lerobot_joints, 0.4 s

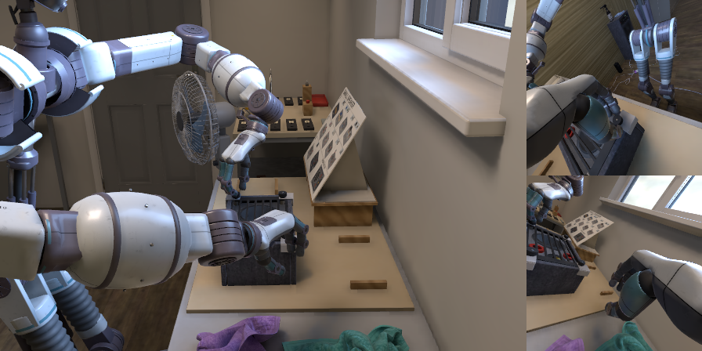R joints 88 76 -99 113 130 -11 -55, 631 -267 1036, 32 35 -88, 59 66 47, 36, tips 21 29 153, 34 86 155, 9 86 154. L joints 107 54 -114 111 127 -63 -86, 497 165 1020, -2 -1 -100, 60 80 -2, 28, tips 21 -33 153, 34 -82 154, 9 -82 154. Torso joints 551. Base. Camera 606 -1193 1588, -2 93 -37, 100 1 -3
{"right_j1.pos": 87.9, "right_j2.pos": 76.2, "right_j3.pos": -98.9, "right_j4.pos": 112.9, "right_j5.pos": 129.6, "right_j6.pos": -10.7, "right_j7.pos": -54.9, "right_grip.pos": 31, "right_thumb_x.pos": 21.0, "right_thumb_y.pos": 29.5, "right_thumb_z.pos": 153.0, "right_index_x.pos": 33.6, "right_index_y.pos": 86.3, "right_index_z.pos": 154.8, "right_middle_x.pos": 9.2, "right_middle_y.pos": 86.1, "right_middle_z.pos": 154.4, "left_j1.pos": 107.2, "left_j2.pos": 53.6, "left_j3.pos": -113.7, "left_j4.pos": 110.8, "left_j5.pos": 127.2, "left_j6.pos": -63.5, "left_j7.pos": -85.8, "left_grip.pos": 24, "left_thumb_x.pos": 21.1, "left_thumb_y.pos": -33.5, "left_thumb_z.pos": 153.1, "left_index_x.pos": 34.0, "left_index_y.pos": -81.6, "left_index_z.pos": 154.0, "left_middle_x.pos": 9.3, "left_middle_y.pos": -82.4, "left_middle_z.pos": 154.0, "t1.pos": 551.1, "forward.pos": 0.0, "left.pos": 0.0, "turn_left.pos": 0.0}

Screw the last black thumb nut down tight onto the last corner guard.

{"right_j1.pos": 87.7, "right_j2.pos": 76.1, "right_j3.pos": -98.8, "right_j4.pos": 112.6, "right_j5.pos": 129.7, "right_j6.pos": -10.8, "right_j7.pos": -55.1, "right_grip.pos": 31, "right_thumb_x.pos": 21.2, "right_thumb_y.pos": 28.8, "right_thumb_z.pos": 153.2, "right_index_x.pos": 33.8, "right_index_y.pos": 87.1, "right_index_z.pos": 154.8, "right_middle_x.pos": 9.2, "right_middle_y.pos": 86.6, "right_middle_z.pos": 155.1, "left_j1.pos": 113.3, "left_j2.pos": 62.9, "left_j3.pos": -121.9, "left_j4.pos": 122.1, "left_j5.pos": 110.9, "left_j6.pos": -36.9, "left_j7.pos": -43.3, "left_grip.pos": 23, "left_thumb_x.pos": 21.3, "left_thumb_y.pos": -33.6, "left_thumb_z.pos": 153.2, "left_index_x.pos": 34.0, "left_index_y.pos": -81.7, "left_index_z.pos": 154.0, "left_middle_x.pos": 9.3, "left_middle_y.pos": -82.5, "left_middle_z.pos": 154.0, "t1.pos": 551.4, "forward.pos": 0.1, "left.pos": 0.1, "turn_left.pos": 0.0}
